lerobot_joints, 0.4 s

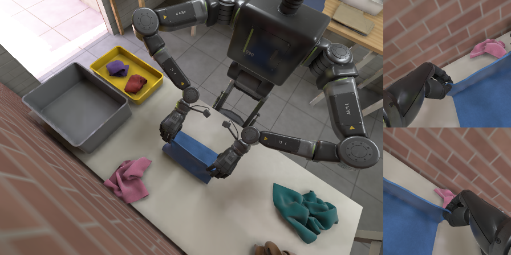R joints 90 35 -124 114 11 -67 115, 501 -116 113, 33 5 -94, 94 0 33, 0, tips 16 46 122, 16 59 126, 3 52 125, -12 49 122, -27 51 109. L joints 83 40 -116 114 6 -60 115, 501 100 113, 33 -20 -92, -94 0 -33, 0, tips 17 -47 122, 24 -55 126, 4 -53 125, -13 -48 122, -27 -50 109. Torso joints 351. Base. Camera 721 93 892, -38 -20 -90, -59 80 7
{"right_j1.pos": 90.2, "right_j2.pos": 34.8, "right_j3.pos": -123.7, "right_j4.pos": 114.5, "right_j5.pos": 10.6, "right_j6.pos": -67.1, "right_j7.pos": 115.4, "right_grip.pos": 0, "right_thumb_x.pos": 16.5, "right_thumb_y.pos": 46.4, "right_thumb_z.pos": 122.1, "right_index_x.pos": 16.0, "right_index_y.pos": 58.5, "right_index_z.pos": 125.9, "right_middle_x.pos": 3.0, "right_middle_y.pos": 52.0, "right_middle_z.pos": 124.6, "right_ring_x.pos": -12.3, "right_ring_y.pos": 49.4, "right_ring_z.pos": 121.5, "right_little_x.pos": -27.3, "right_little_y.pos": 51.1, "right_little_z.pos": 109.5, "left_j1.pos": 83.1, "left_j2.pos": 39.6, "left_j3.pos": -115.7, "left_j4.pos": 114.3, "left_j5.pos": 5.7, "left_j6.pos": -60.4, "left_j7.pos": 115.0, "left_grip.pos": 0, "left_thumb_x.pos": 16.8, "left_thumb_y.pos": -47.4, "left_thumb_z.pos": 121.5, "left_index_x.pos": 24.3, "left_index_y.pos": -55.3, "left_index_z.pos": 125.9, "left_middle_x.pos": 3.8, "left_middle_y.pos": -53.1, "left_middle_z.pos": 124.8, "left_ring_x.pos": -12.7, "left_ring_y.pos": -48.1, "left_ring_z.pos": 121.6, "left_little_x.pos": -27.4, "left_little_y.pos": -50.2, "left_little_z.pos": 109.5, "t1.pos": 350.5, "forward.pos": 0.0, "left.pos": 0.0, "turn_left.pos": 0.0}

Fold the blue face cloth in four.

{"right_j1.pos": 82.5, "right_j2.pos": 35.5, "right_j3.pos": -124.8, "right_j4.pos": 119.2, "right_j5.pos": -4.3, "right_j6.pos": -77.6, "right_j7.pos": 120.1, "right_grip.pos": 0, "right_thumb_x.pos": 19.4, "right_thumb_y.pos": 72.6, "right_thumb_z.pos": 107.4, "right_index_x.pos": 19.4, "right_index_y.pos": 37.1, "right_index_z.pos": 117.3, "right_middle_x.pos": 4.2, "right_middle_y.pos": 45.0, "right_middle_z.pos": 121.0, "right_ring_x.pos": -12.3, "right_ring_y.pos": 49.4, "right_ring_z.pos": 121.5, "right_little_x.pos": -27.3, "right_little_y.pos": 51.0, "right_little_z.pos": 109.5, "left_j1.pos": 76.2, "left_j2.pos": 39.1, "left_j3.pos": -117.4, "left_j4.pos": 118.9, "left_j5.pos": -8.8, "left_j6.pos": -72.0, "left_j7.pos": 119.0, "left_grip.pos": 0, "left_thumb_x.pos": 19.4, "left_thumb_y.pos": -71.2, "left_thumb_z.pos": 107.3, "left_index_x.pos": 19.6, "left_index_y.pos": -35.9, "left_index_z.pos": 116.8, "left_middle_x.pos": 5.0, "left_middle_y.pos": -45.4, "left_middle_z.pos": 120.7, "left_ring_x.pos": -12.7, "left_ring_y.pos": -48.5, "left_ring_z.pos": 121.7, "left_little_x.pos": -27.4, "left_little_y.pos": -50.6, "left_little_z.pos": 109.5, "t1.pos": 350.6, "forward.pos": -0.1, "left.pos": 0.0, "turn_left.pos": 0.0}
